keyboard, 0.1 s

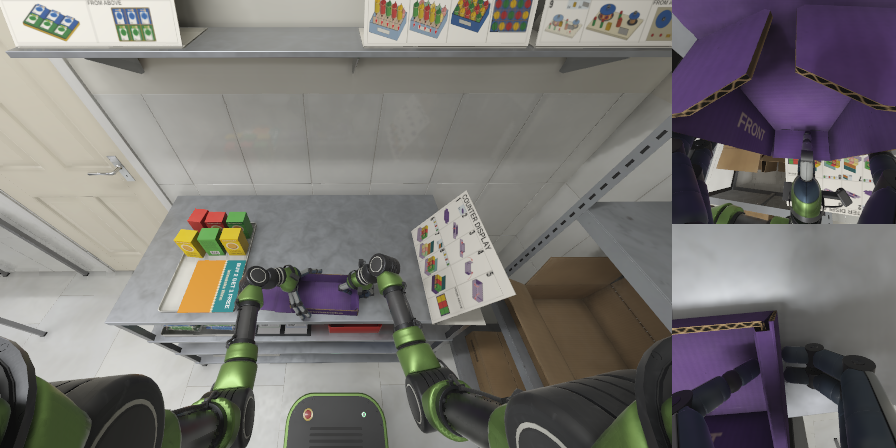R 85 896 391, 2 100 3, 100 -2 -4, 20, tips 0 -31 130, 12 6 131, -12 6 131. L -82 856 371, 69 70 -19, 27 0 96, 126, tips 0 94 133, 12 -87 138, -12 -78 144. Base. Head 0 50. Camera 1748, 0 77 64, 100 0 0

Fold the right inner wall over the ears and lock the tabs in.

R> x15 thumb 0 6 -3 index 0 -4 -3 middle 0 -4 -3 L> thumb 0 2 -1 index 0 -1 0 middle 0 -1 0
